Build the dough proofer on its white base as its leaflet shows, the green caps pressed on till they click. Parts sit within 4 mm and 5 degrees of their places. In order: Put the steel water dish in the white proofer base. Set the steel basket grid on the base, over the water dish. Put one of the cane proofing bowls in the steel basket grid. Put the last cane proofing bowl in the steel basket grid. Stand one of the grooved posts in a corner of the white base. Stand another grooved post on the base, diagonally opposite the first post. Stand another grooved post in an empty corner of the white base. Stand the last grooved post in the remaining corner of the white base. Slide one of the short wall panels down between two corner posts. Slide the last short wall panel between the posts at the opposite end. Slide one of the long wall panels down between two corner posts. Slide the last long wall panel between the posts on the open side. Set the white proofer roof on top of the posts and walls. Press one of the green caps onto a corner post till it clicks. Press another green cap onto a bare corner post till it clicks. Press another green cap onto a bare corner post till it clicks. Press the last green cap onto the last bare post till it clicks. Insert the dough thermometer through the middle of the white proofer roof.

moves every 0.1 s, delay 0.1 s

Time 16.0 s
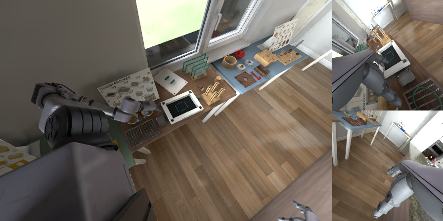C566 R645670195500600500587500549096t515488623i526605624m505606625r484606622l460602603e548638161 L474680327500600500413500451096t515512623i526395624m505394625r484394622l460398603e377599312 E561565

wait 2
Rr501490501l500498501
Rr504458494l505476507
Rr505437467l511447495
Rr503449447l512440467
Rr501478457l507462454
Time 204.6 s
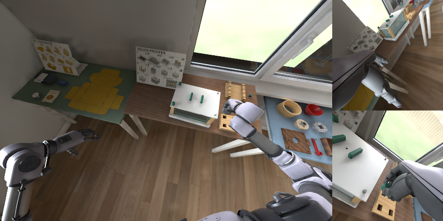C564 R587651327500600500527500596011t514536624i522562625m505562626r488542556l472540551e630617236 L397648274500600500433500426096t515512623i526395624m505394625r484394622l460398603e387621181 E483563

R473501493499497500500
R486511496
R496511499t507538479i498478490m500477487r500501500l500501499
R501507500t505531485i499482493m500481490r500501499
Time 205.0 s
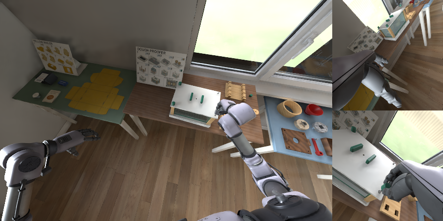C564 R577651324500600500524500597011t514536624i522562625m505562626r488542556l472540551e608639236 L397647274500600500433500426096t515512623i526395624m505394625r484394622l460398603e387621181 E483563

Rt505529487i499483494m500482491
hold
hold
R499503498503499498500
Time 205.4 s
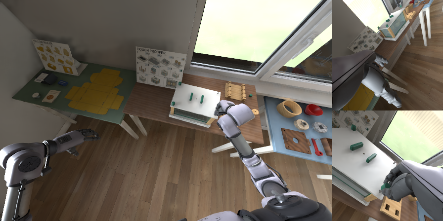C564 R577652324500600500524500597012t515535624i522563625m505561625r488543555l472541550e606640235 L397648274500600500433500426096t515512623i526395624m505394625r484394622l460398603e387621181 E483563

R499507496505499497500
R499510496t505532485i499482493m500482491r500500501
R500510499t504530486i499483493m500483491
R500512500
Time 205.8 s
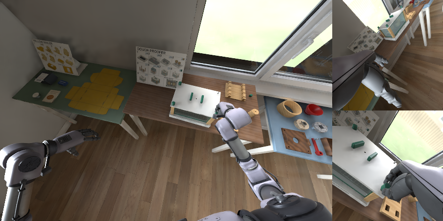C564 R577655323502600504523496597012t515535624i522562625m505561625r488543555l472541550e603643231 L397648274500600500433500426096t515512623i526395624m505394625r484394622l460398603e387621181 E483563

R499515499
R499514498
R500513498t504532484i499483493m500482491
R500512497t505537481i498481492m500480490
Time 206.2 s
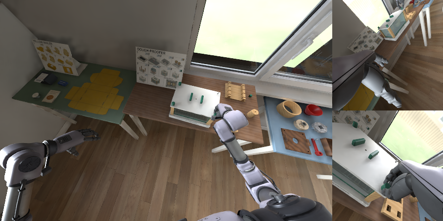C563 R577659323503600505523494597012t515535624i522562625m505561625r488543556l472541550e601644228 L397648274500600500433500426096t515512623i526395624m505394625r484394622l460398603e387621180 E483563

Rt506542477i498480492m500479490
R500506498t506543475i498479492m500478489
R500500499
R500498499i498478491m500478488
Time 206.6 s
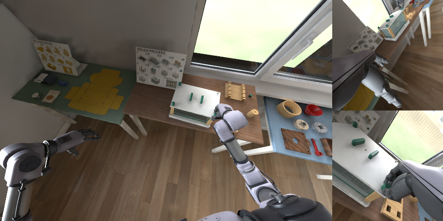C563 R577658323503600505523494597011t515536624i522562625m505561625r488543556l472541550e600644228 L397648274500600500433500426096t515512623i526395624m505394625r484394622l460398603e387621180 E483563

R500496500500500500500
Rt506536481i498481492m500480489r500500499
Rt506534483i499482493m500481490
Rt507538479i498480492m500479489
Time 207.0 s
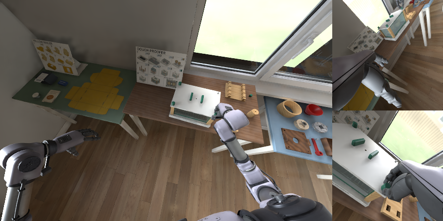C564 R577658323503600505523495597011t514536624i522562625m505562626r488543555l472541550e601644229 L397647274500600500432500426096t515512623i526395624m505394625r484394622l460398603e387621181 E483563

R500498500t507542475i498478490m500477487
Rt505533484i499483494m500482491
R500500500t501512496i500494498m500494497
R500501500t500499500i500501500m500501500
hold
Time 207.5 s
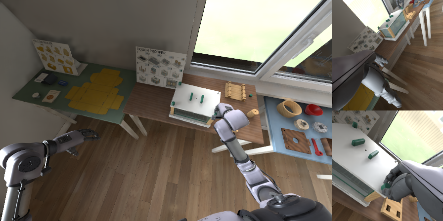C564 R577658323503600505523495597012t515535624i522563625m505562626r488543555l472541550e601644229 L397647274500600500433500426096t515512623i526395624m505394625r484394622l460398603e387621181 E483563

Rt500500499i500501500m500501500
Rt500500499
R500495501t500498500i500502500m500503500
R501480501t500492500i501507499m500507499r500499503l500499503
